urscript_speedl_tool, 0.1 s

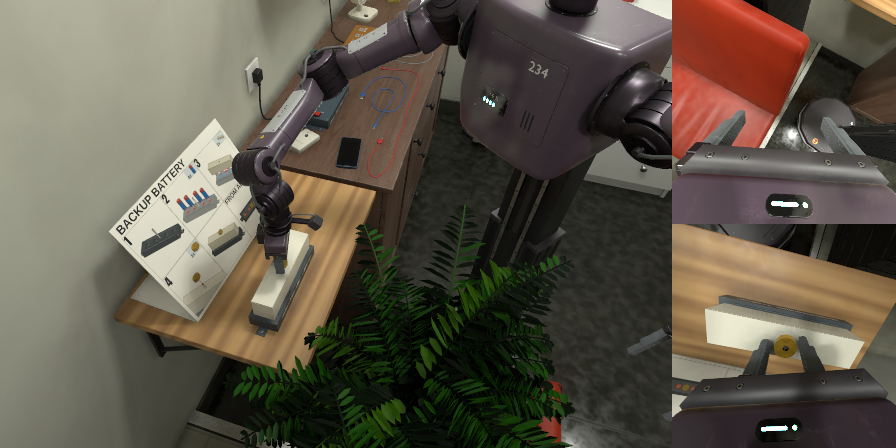R -123 917 721, 0 100 0, -2 0 -100, 41. L 562 819 379, -56 83 -4, -11 -3 99, 110. Base. Camera 1879, 1 74 68, 100 -1 0

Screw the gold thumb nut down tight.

speedl(in_tool([0.000, 0.000, 0.000, -0.03, 0.00, -0.07]), a=5) # right
rq_move(159) # right
speedl(in_tool([0.000, 0.000, 0.000, 0.00, 0.00, 0.00]), a=5) # left
rq_move(0) # left
set_base([0.000, 0.000, 0.00])
